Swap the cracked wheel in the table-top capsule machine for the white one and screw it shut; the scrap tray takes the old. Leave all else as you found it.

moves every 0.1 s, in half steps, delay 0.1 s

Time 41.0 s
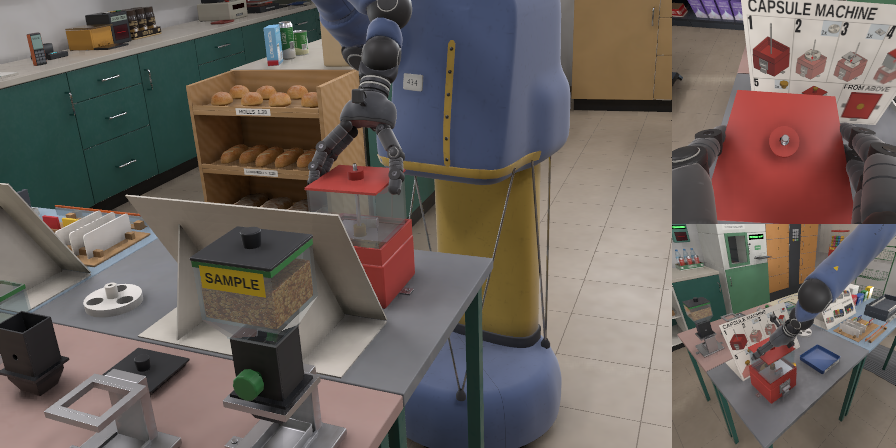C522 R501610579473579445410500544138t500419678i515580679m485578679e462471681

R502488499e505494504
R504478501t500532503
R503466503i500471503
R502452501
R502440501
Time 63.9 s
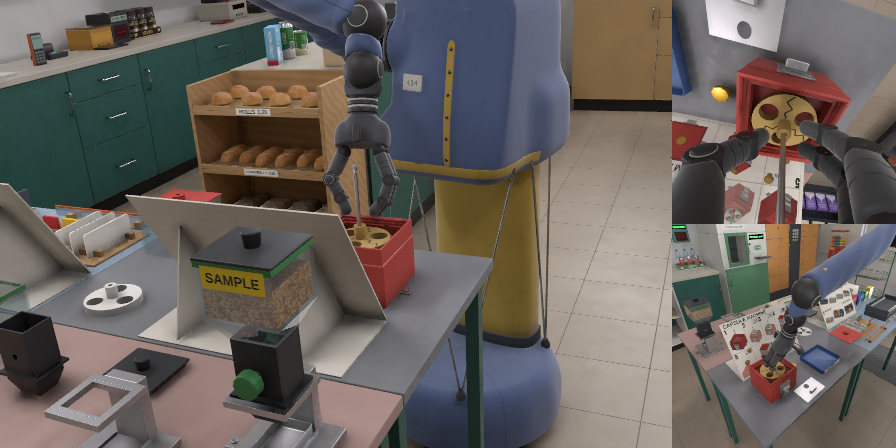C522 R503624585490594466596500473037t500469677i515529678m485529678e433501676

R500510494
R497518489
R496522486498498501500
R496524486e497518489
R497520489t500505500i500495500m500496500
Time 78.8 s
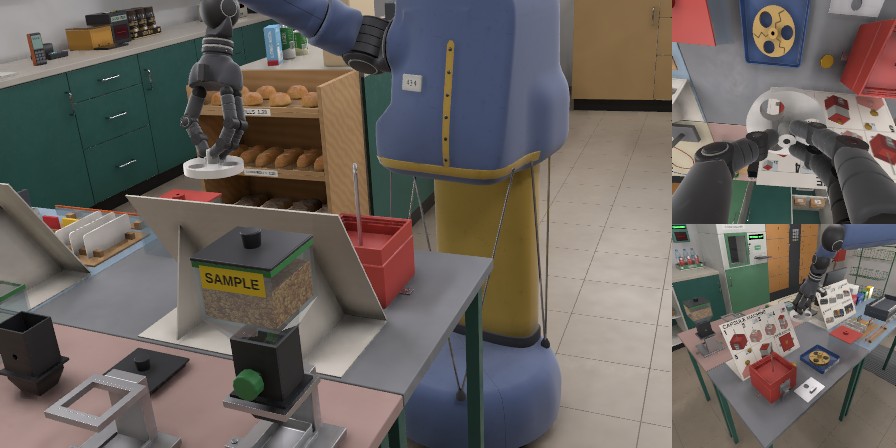C522 R439589593486594469592501460011t500482676i515516678m485517678e410494719

R614462494500486500500e532474470
R617466493500486500500e533476466
R619470491501486498500e535478465
R618472489501486498500e537478461
R617478486500486500500e540480457
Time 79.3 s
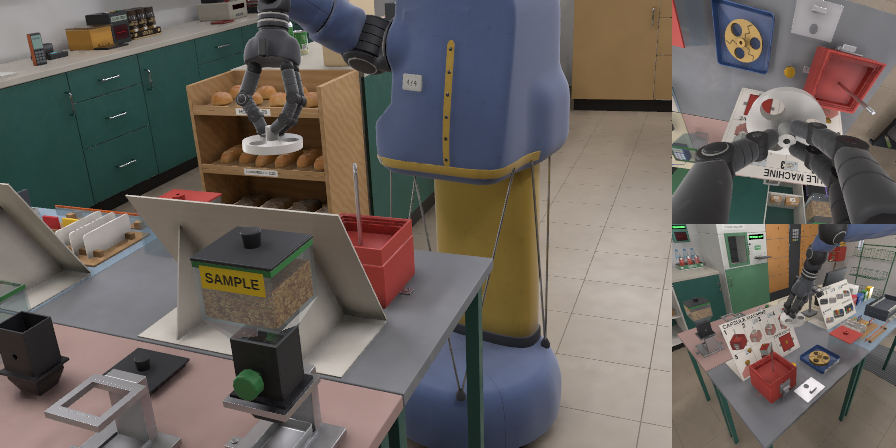C522 R469580591490594467596501472011t500483676i515516677m485517678e421486709

R614486480498484499500e542484450
R609496476498486499500
R595510470498488499500
R576526468500488500500
R550534471501490498500
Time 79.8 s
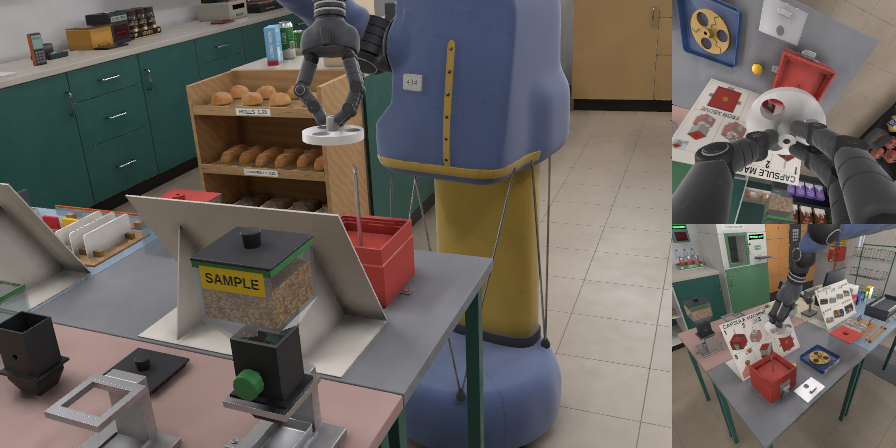C522 R496580584493593465599501484011t500483676i515516677m485517678e432484694

R528532481499494498500e504518472
R511522493
R504510499
R502502501
hold
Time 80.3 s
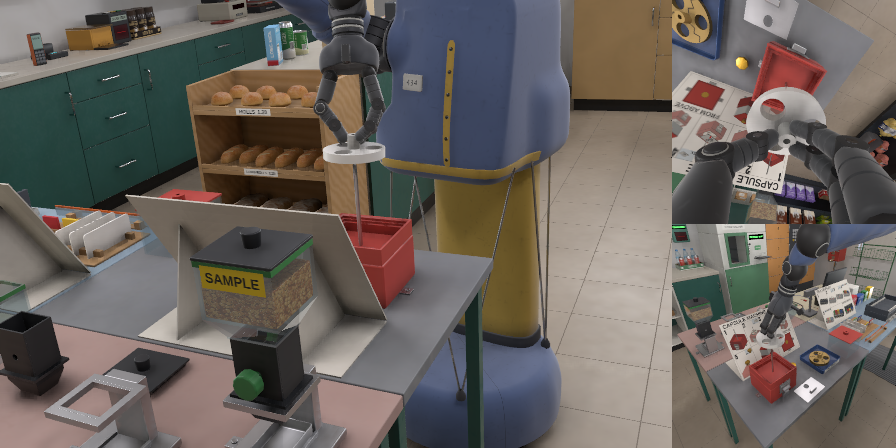C522 R501587581496593465599500487011t500483676i515516677m485517678e433486691

R504498499
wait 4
R504498501
hold
hold
R502498501
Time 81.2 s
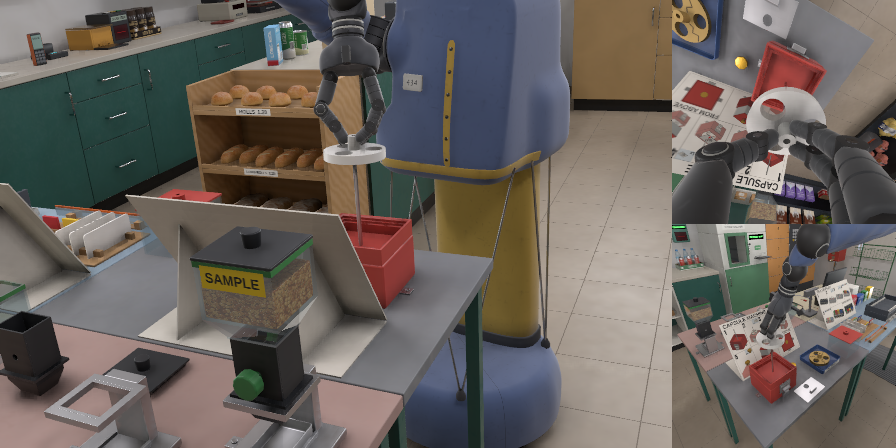C522 R501587581496593464599500488011t500483676i515516677m485517678e433487690

hold
R502500501502496501500
R500502500505490497500
R498504499506484495500
R497504497506482495500
R499506498506486495500
R502506499
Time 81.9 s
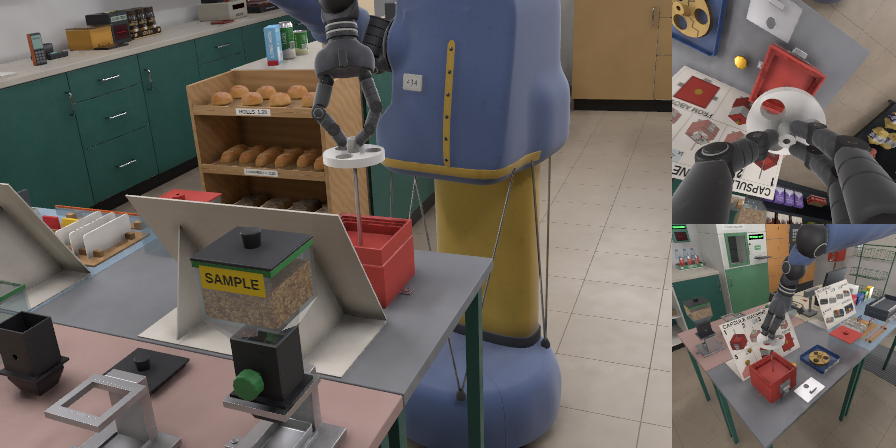C522 R500589581502595468600497499011t500483676i515516677m485517678e429490691

R504508501
R504508501t500510496m500488495
R502508501
R502508501
R502510501
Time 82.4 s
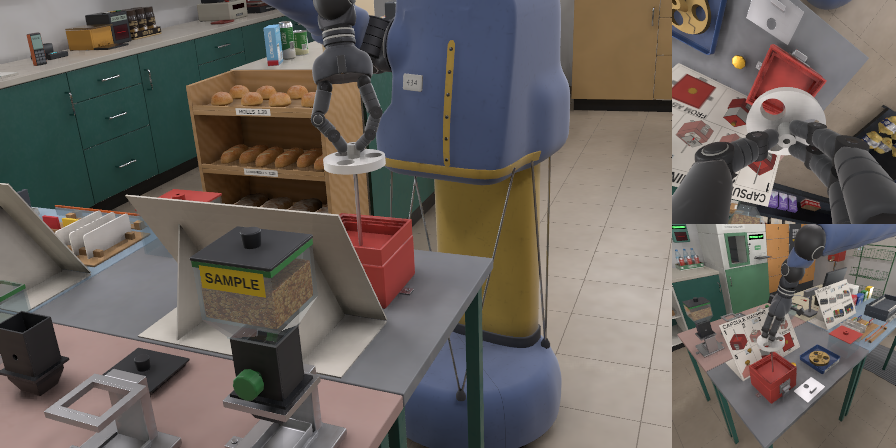C522 R500591580503595469600497500011t500482676i515516677m485517678e428492690

R504510501
R504510501
R504508501
R502508501
R502508501
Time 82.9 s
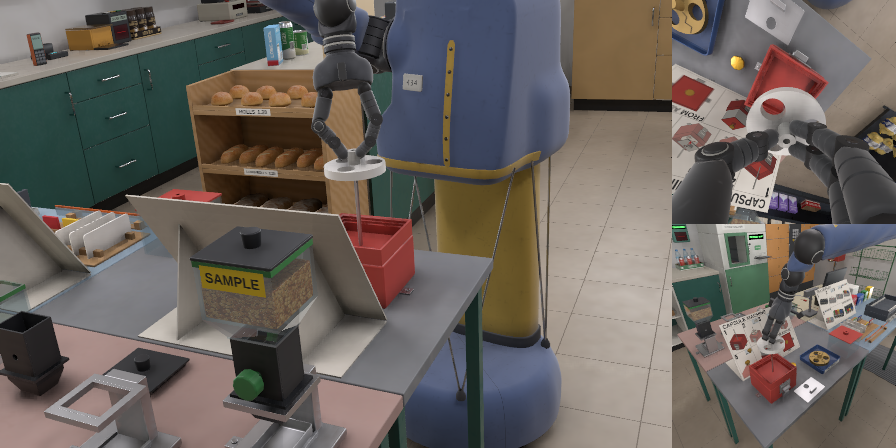C522 R500595581503595469600497500011t500482676i515516677m485517678e427493689

R502510501
R502508501
R504506501e501502498
hold
hold
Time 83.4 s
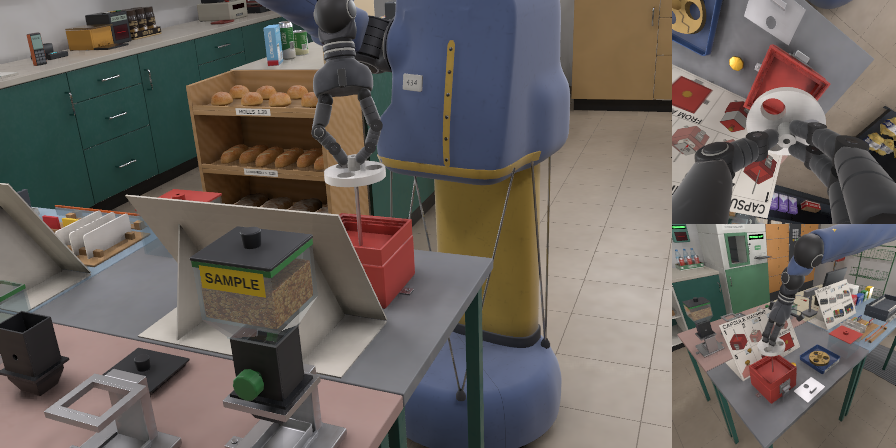C522 R500597581503595469600497500011t500482676i515516677m485517678e428494688

hold
R502506501
R502518501
R502538499
R502554499
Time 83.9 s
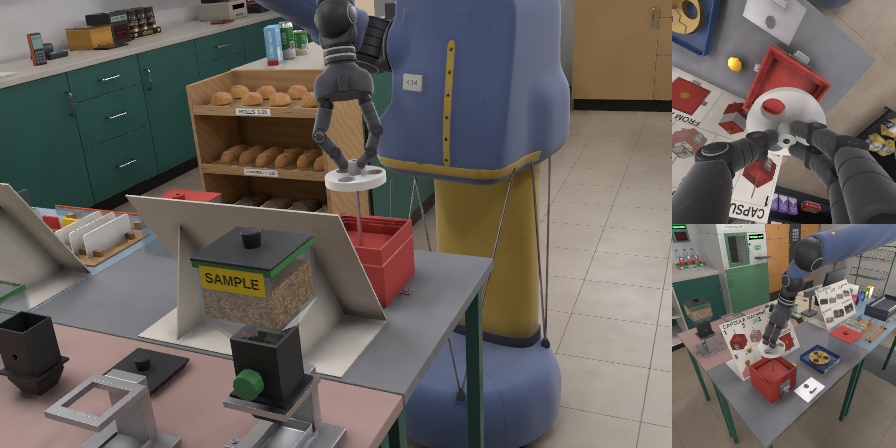C522 R500602580503595469600497500011t500482676i515516677m485517678e427496687

R504570501e488540476
R504576501e488542476
R504580501e489546474
R502576501e486548475
R501566502e487544480
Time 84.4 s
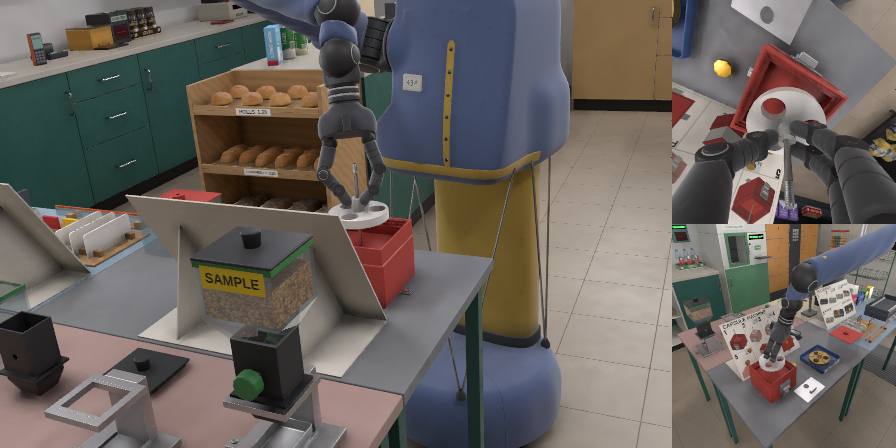C522 R500622580503595470600497500011t500483676i515516677m485517678e424507680

R504552501500498500500e491536483
R504538501e493528488
R502522501500500500500
R501512502
R502504501
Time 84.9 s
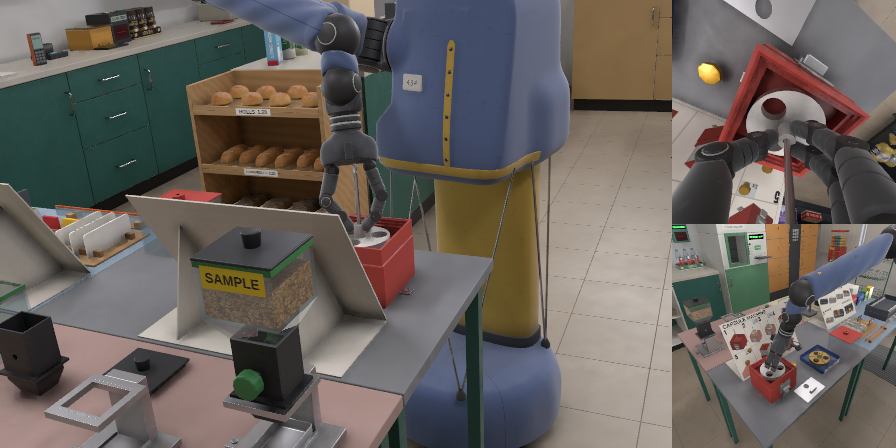C522 R500632581504595470600496501011t500483676i515516677m485517678e423513677

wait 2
R502498501
hold
Rt500508498i500495499m500491497
Rt500503499i500498499m500497499
Rt500499500i500501500m500501500
Rt500498500i500502500m500502500
Rt500497500i500503500m500503500
R503496503t500496500i500504500m500504500
R503490505t500488500i500514500m500513499
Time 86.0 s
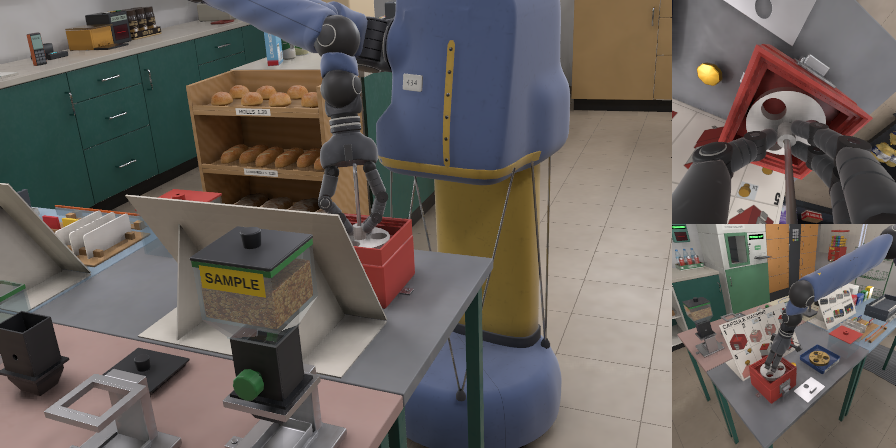C522 R500632581504595470600496501018t500479676i515519677m485521678e423513677

R502478513t500488500i500514500m500512500
R503468526t500491500
R504458543498502501500
R502454557496506501500t500496500i500504500m500504500e484470545
R500462571490514499500m500503500e475474557
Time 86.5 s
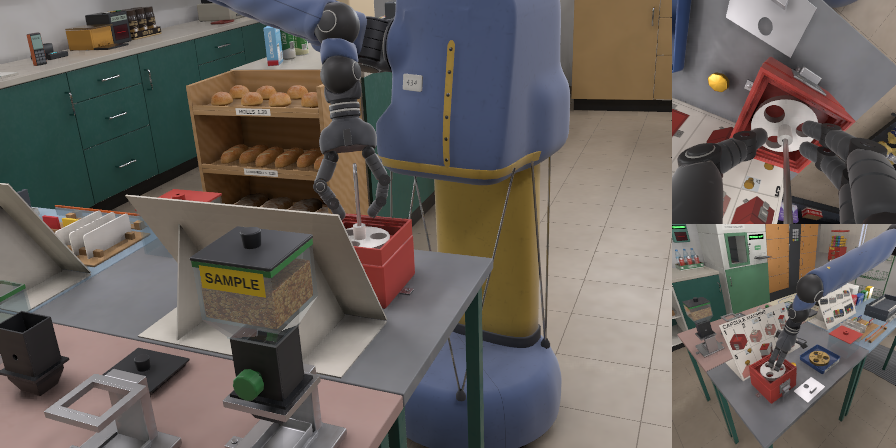C522 R500624589503595468600497499044t500466676i515533678m485533678e420507685

R499480581486524498500e471484556
R494504590485534495500e469496549
R492526591487540494500e474506532
R491544593497544491500e480512517
R492552589508546486500e488516505
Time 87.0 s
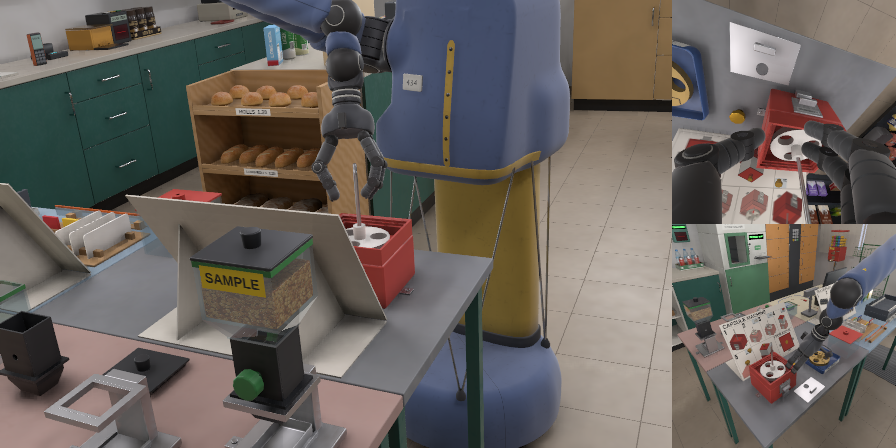C522 R498626612495590457595490469048t500464676i515535678m485535678e414505695

R493556579523546486500e494516492
R493556565535540487500e499522481
R495558546541534489500e503530470
R495558530540528493500
R497552516532518497500
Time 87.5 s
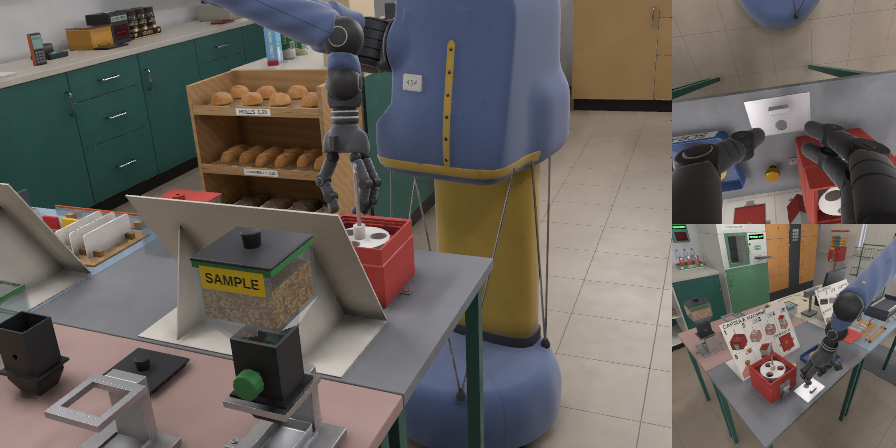C522 R495642628495599485577494436049t500464676i515535678m485535678e415511689

R498544506521510498500
R500530500
R501518498
hold
hold
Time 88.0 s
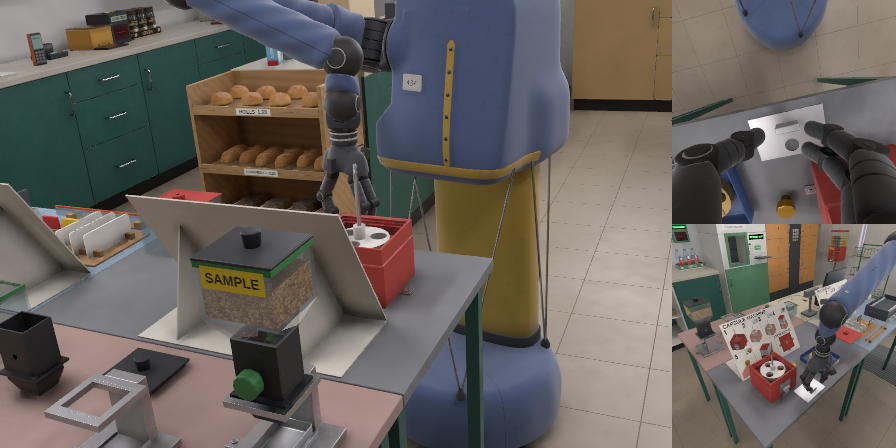C522 R494650629495600495574500432049t500464676i515535678m485535678e415517684

hold
R502504499
R503512497
R504520495500498500500e501514490
R502526494
R502528494500498500500
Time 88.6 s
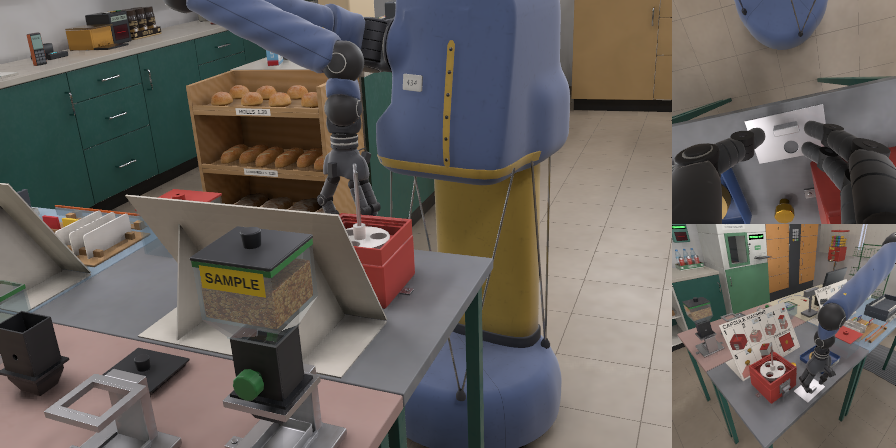C522 R495653628495600495574500433049t500464676i515535678m485535678e416519682

R501524496t500503500i500497500m500496500
R501514498t500504500i500496500m500495500
R502506499t500504500m500495500
Rt500504500i500496500m500495500
R502500501t500504500i500496500m500495500
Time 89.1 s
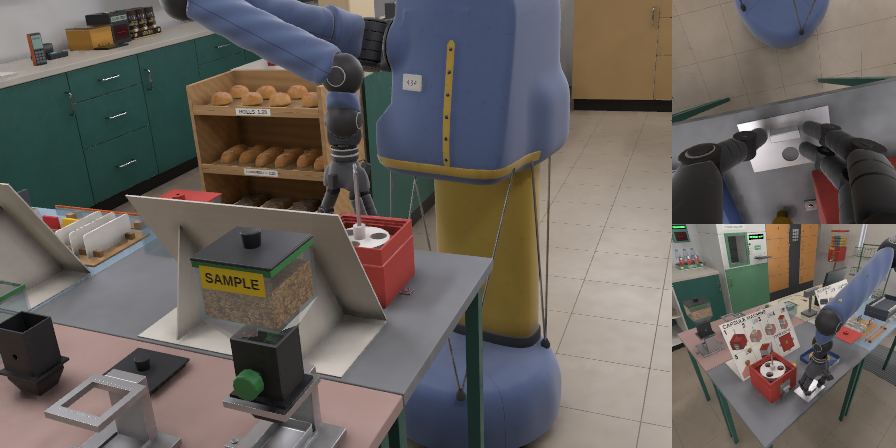C522 R495658627496600495575500434040t500468676i515532677m485530678e415523680

Rt500499500m500495500
Ri500496500m500495500
Ri500501500m500495500
Rm500495500
Rm500495500
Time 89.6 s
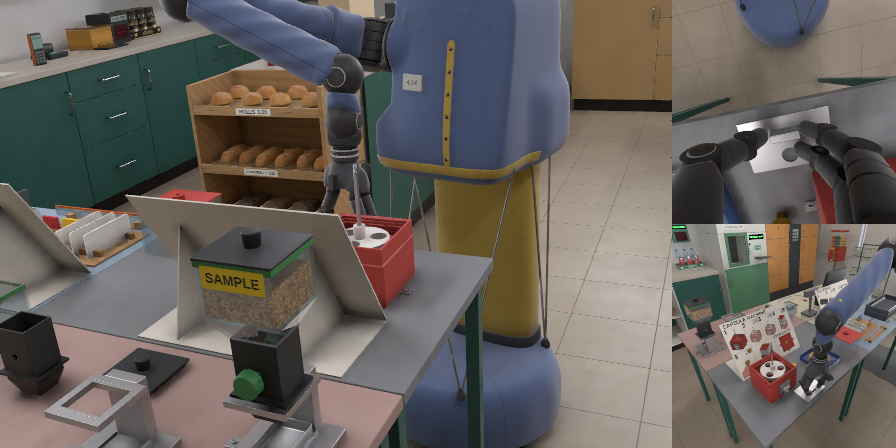C522 R495658627496600495575500434035t500468676i515529678m485522678e415523680

Rm500495500
Rm500495500
Rm500495500
Rm500495500
Rm500495500
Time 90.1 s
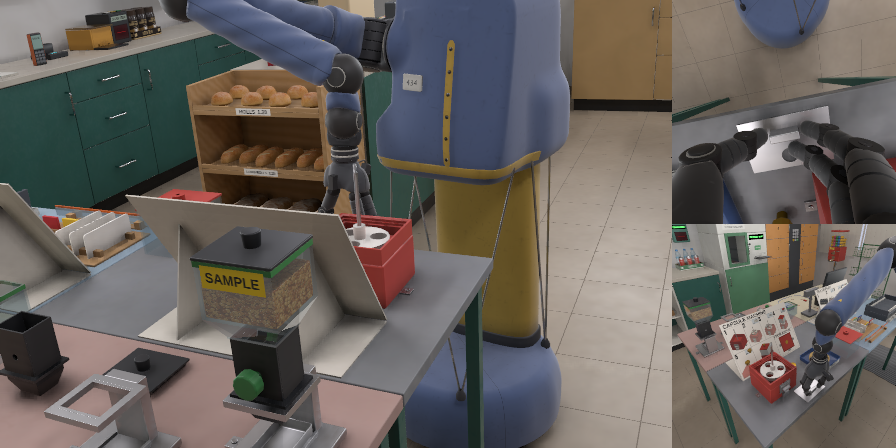C522 R494658627496600495575500434032t500467676i515530678m485515678e415523680

Rm500495500
Rm500495500
Rm500499500
Rt500506499i500496499m500497498
Rt500503500i500498500m500497500
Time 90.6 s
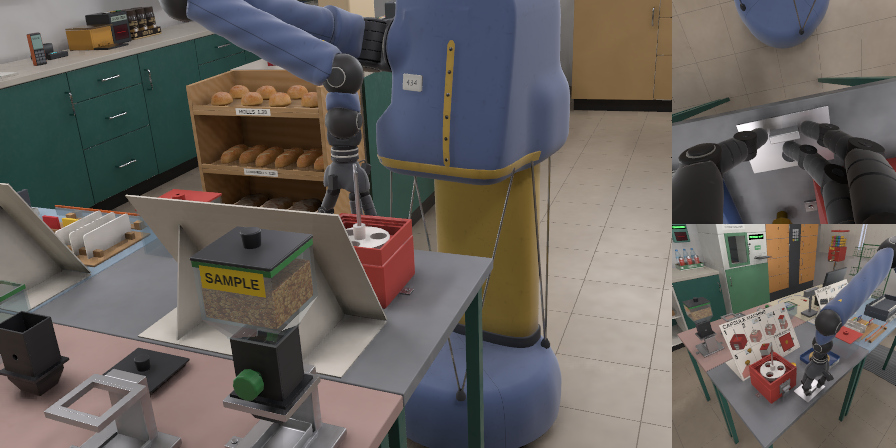C522 R494658627496600495575500434029t500468676i515530678m485509678e415523680

Rt500500501i500496501
Rt500501500i500499500m500500499
Rt500508498i500495499m500496498
Rt500510497i500494498m500495497
Rt500506498i500496499m500498499
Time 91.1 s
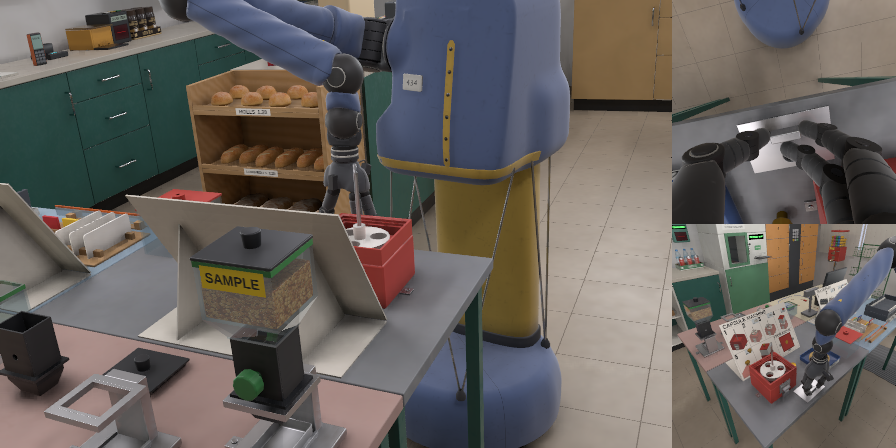C522 R494658627496600495575500434022t500472676i515528678m485504676e415523680

Rt500506498i500493498m500498499
Rt500508498i500491498m500498500
Rt500509498i500490498m500497499
R502492499m500497499
R502484499t500509497i500489497m500497499
R502466501t500509497i500488497m500496499
R504446501t500510497i500487496e504462520
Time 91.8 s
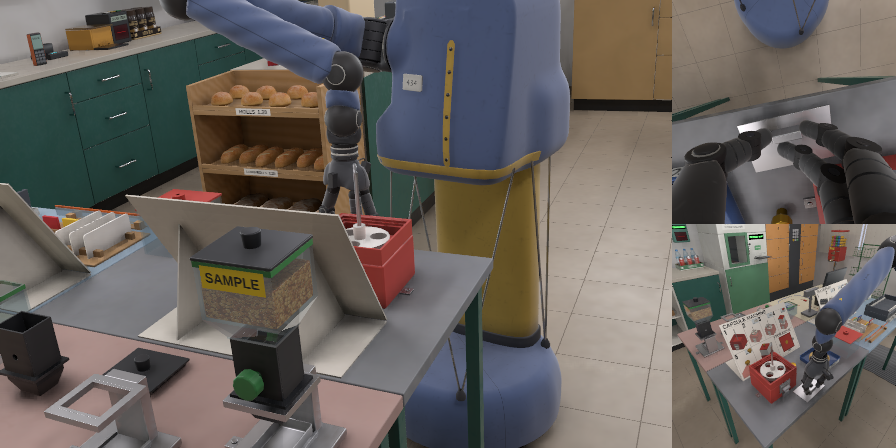C522 R494655627496600495575500434019t500473676i515529678m485502676e415521681

R505420497e508446529
R506402493t500511497i500485496m500496498e511438534
R506390487t500513496m500495498e514434537
R509382478i500484496e516432536
R512384468502502501500e523438528
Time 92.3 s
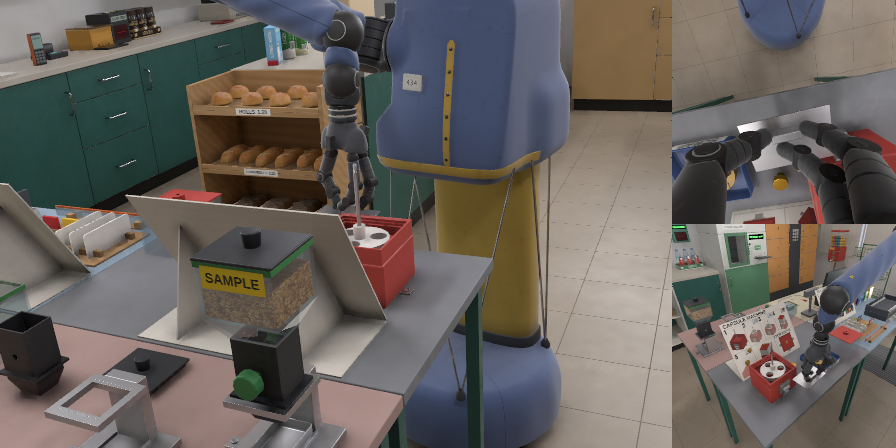C522 R495630625496600494575499434018t500474676i515529678m485501676e419504690

R513386462i500484495e527442521
R516392453e534446512
R518396445e537450503
R521404435500502500500e545454490
R523406428e555452485
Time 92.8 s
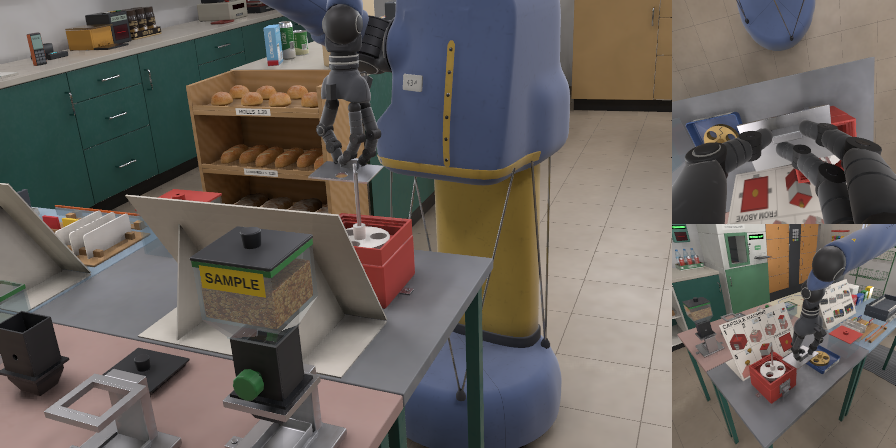C522 R499602612496600495574500433018t500474676i515529678m485500676e429489692

R526414420e579434486
R526424418e582440483
R526448426e562468473
R520476439e537496465
R510512459498502499500e516514467
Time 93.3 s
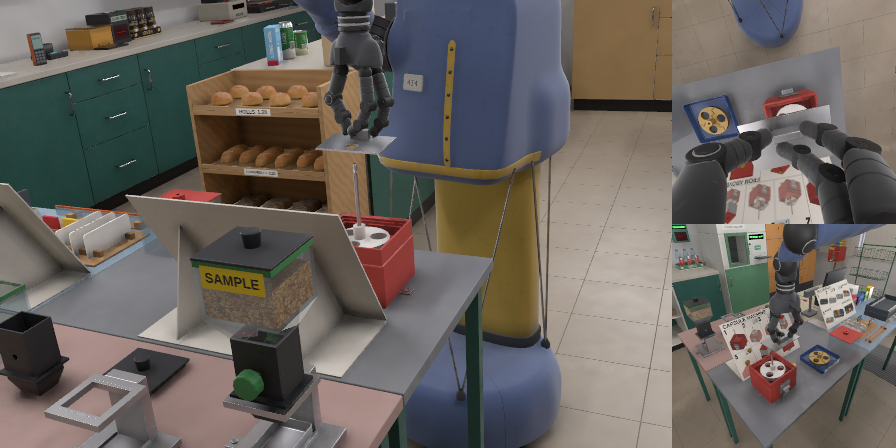C522 R505587592496600496574500432018t500474676i515529678m485500676e447478686

R506540479
R504560493
R504572499
R504580501e482542470
R504582501e486542471
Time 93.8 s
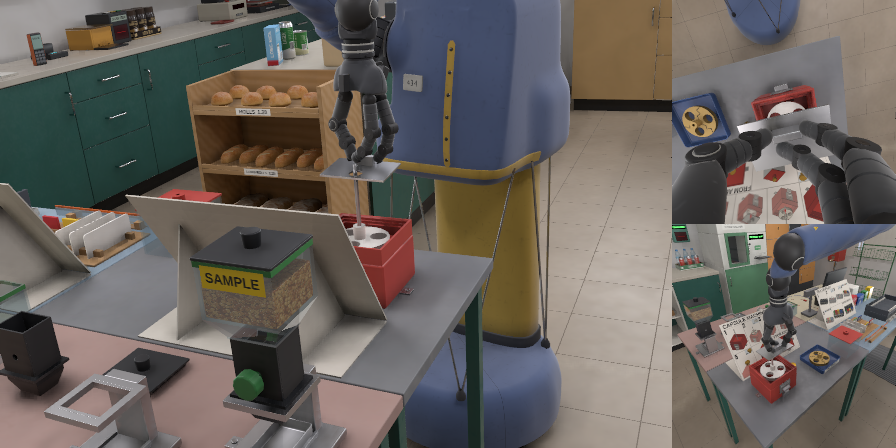C522 R506603589496600495573500432018t500474676i515529678m485500676e444487678

R504574501
R503570503
R502552501
R502538501
R504522501
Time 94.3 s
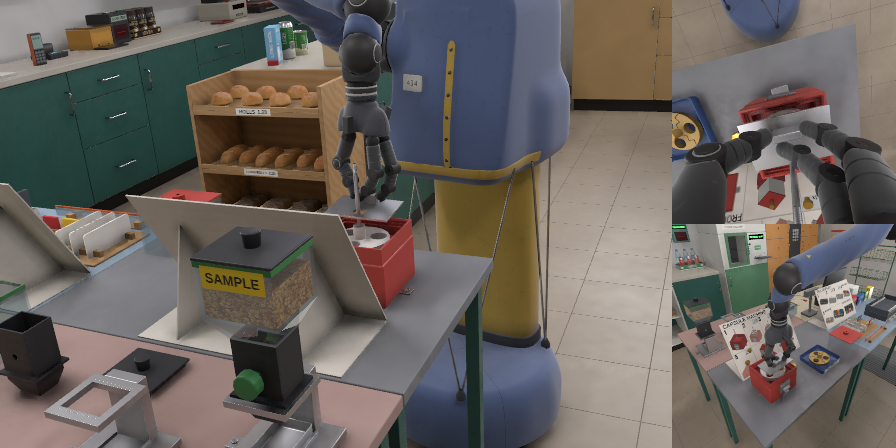C522 R506620589496600495573500432018t500474676i515529678m485500676e441496672

R503512503
hold
R502498501
hold
hold
hold
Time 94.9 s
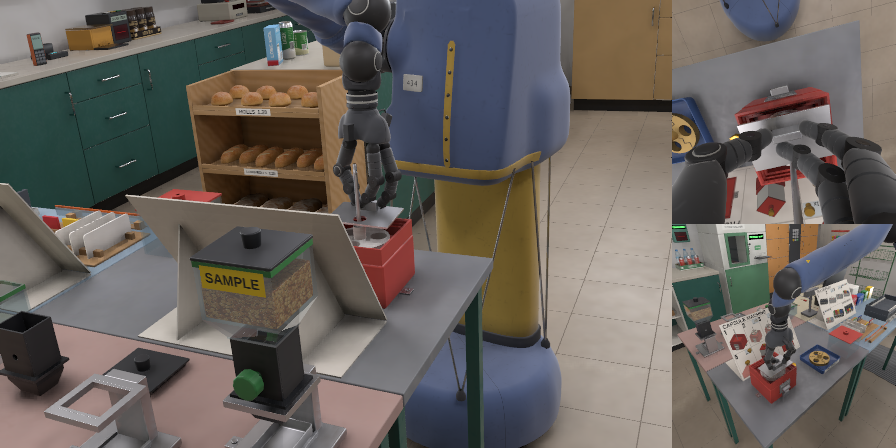C522 R506622589496600495573499432018t500474676i515529678m485500676e441497671

R502502501495500503500
R501506502491500502500e494500505
R501506502489500501500
R501504502491500502500
R503506503
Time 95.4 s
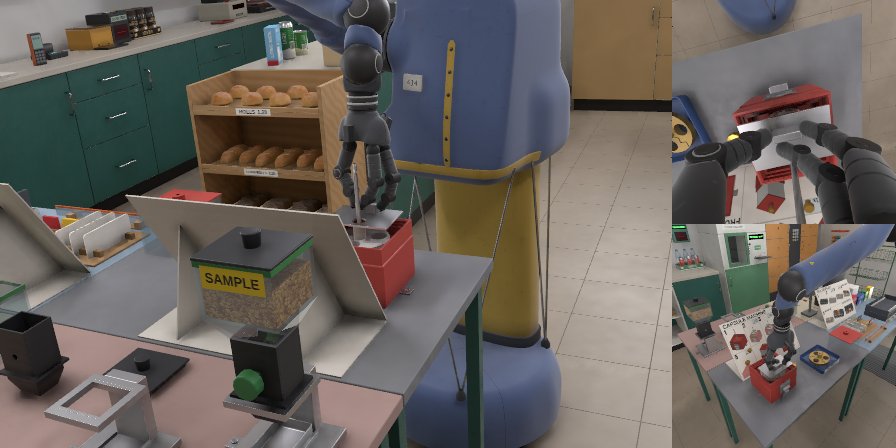C522 R505624590495599489573496432018t500474676i515529678m485500676e439497673

R502508501498500501500
R502508499
R504508499
R504508501
R502508501
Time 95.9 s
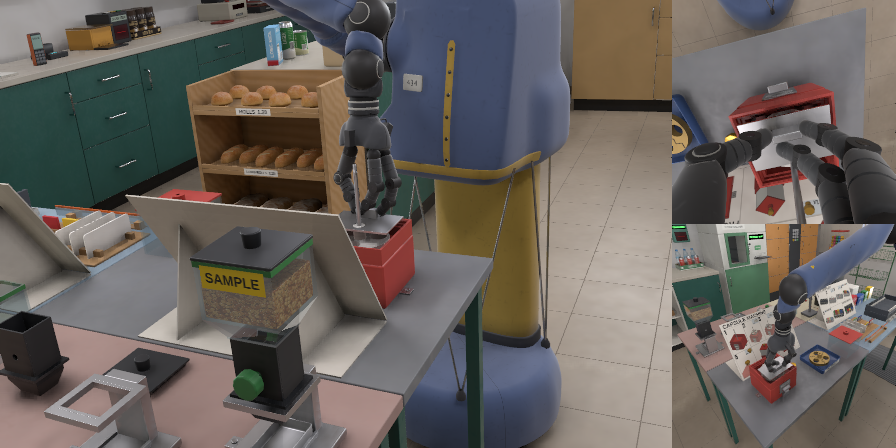C522 R505627589494599488573496432018t500474676i515529678m485500676e439498672

R502508501
R504508501
R504508501
R504508501
R502508501
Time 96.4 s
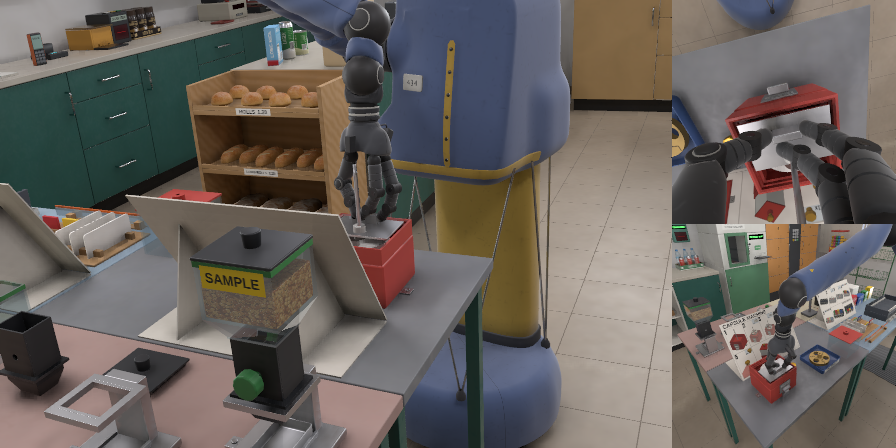C522 R505629590494599488573496432018t500474676i515529678m485500676e439500671

R502506501
R502506501
R502506501
R502504501
R502498501
hold
